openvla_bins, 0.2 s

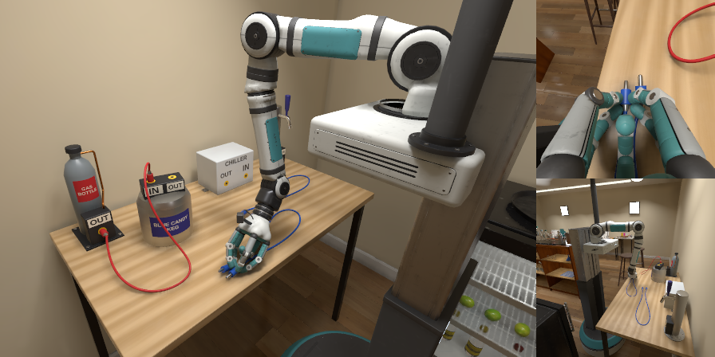R -82 245 818, -41 88 -23, -15 18 97, 21, tips 0 -20 147, 19 -6 147, 11 10 146, 12 -17 93, -12 -3 147. Base. Camera 606, 5 -89 -45

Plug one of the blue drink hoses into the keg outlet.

128 128 127 130 127 130 36 128 128 128 128 128 128 128 128 128 128 128 128 125 126 128 128 128 128
